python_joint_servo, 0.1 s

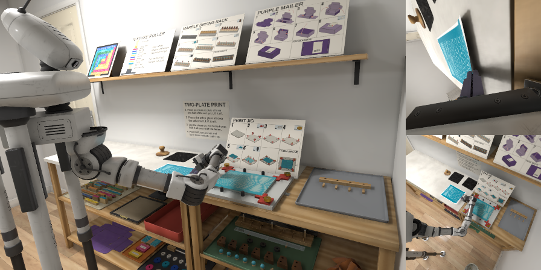R joints 16 67 -80 84 115 -78 17, 630 378 820, -55 56 -62, 43 -44 -79, 1. Torso joints 590. Base. Camera 465 -879 1326, 18 96 -23, 98 -20 -7
arm.servo_j([0.277, 1.165, -1.404, 1.460, 2.003, -1.369, 0.303])
arm.gripper.move(0.001)
torso.move(0.590)
base.move(0.000, 0.000, 0.000)

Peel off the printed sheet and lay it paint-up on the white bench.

arm.servo_j([0.276, 1.164, -1.404, 1.459, 2.003, -1.369, 0.303])
arm.gripper.move(0.016)
